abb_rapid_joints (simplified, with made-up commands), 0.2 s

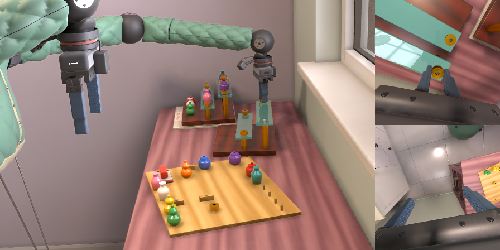R joints 145 87 -121 123 -75 108 -143, 524 -525 1180, 0 0 -100, 0 100 0, 110. L joints 86 53 -93 70 90 -83 26, 916 541 890, 0 0 -100, -15 99 0, 26. Torso joints 641. Base. Camera 755 -1461 1463, -6 95 -31, 100 4 -7
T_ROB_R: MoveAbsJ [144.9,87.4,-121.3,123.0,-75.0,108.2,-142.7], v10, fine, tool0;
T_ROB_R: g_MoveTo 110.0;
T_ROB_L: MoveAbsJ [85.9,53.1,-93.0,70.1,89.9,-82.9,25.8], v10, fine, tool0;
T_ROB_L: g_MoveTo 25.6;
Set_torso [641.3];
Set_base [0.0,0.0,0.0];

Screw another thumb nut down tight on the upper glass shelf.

T_ROB_R: MoveAbsJ [145.0,87.3,-121.2,122.8,-74.8,108.3,-142.7], v10, fine, tool0;
T_ROB_L: MoveAbsJ [86.2,53.1,-93.3,70.4,89.7,-82.7,-1.0], v10, fine, tool0;
T_ROB_L: g_MoveTo 7.6;
Set_torso [638.9];
